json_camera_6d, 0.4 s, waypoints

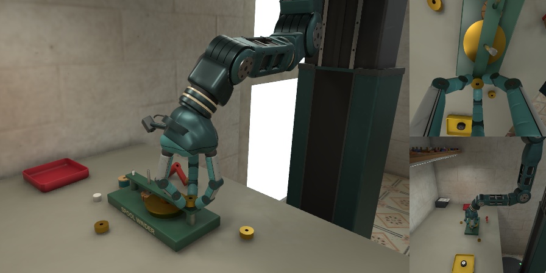R -23 107 533, 0 95 31, 89 -14 43, 20, tips 0 -19 152, 16 9 152, -15 9 151. Base. Camera 340, 0 -95 -31
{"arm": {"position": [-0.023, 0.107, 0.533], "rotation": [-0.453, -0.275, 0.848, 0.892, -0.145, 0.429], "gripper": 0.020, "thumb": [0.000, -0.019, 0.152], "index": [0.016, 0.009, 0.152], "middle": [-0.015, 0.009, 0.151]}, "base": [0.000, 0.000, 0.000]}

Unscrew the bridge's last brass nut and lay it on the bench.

{"arm": {"position": [-0.024, 0.104, 0.532], "rotation": [-0.450, -0.271, 0.851, 0.893, -0.142, 0.427], "gripper": 0.023, "thumb": [0.000, -0.021, 0.152], "index": [0.017, 0.009, 0.152], "middle": [-0.016, 0.009, 0.152]}, "base": [0.000, 0.000, 0.000]}
